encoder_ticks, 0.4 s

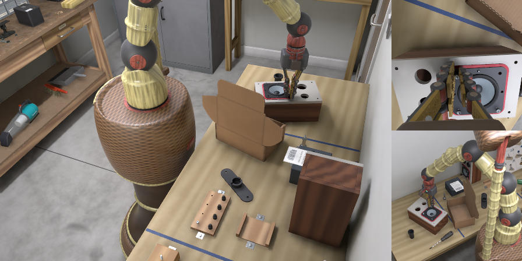R joints -28 15 31 93 0 41 97, 519 259 132, -1 0 -100, -93 -36 1, 7. Torso joints 286. Base. Camera 692 -876 935, -35 66 -66, 91 41 -7
1731,2217,2406,3103,2048,2515,3149,7,286,0,0,2048

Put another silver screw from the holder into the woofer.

1731,2219,2406,3102,2047,2515,3151,22,286,0,0,2048
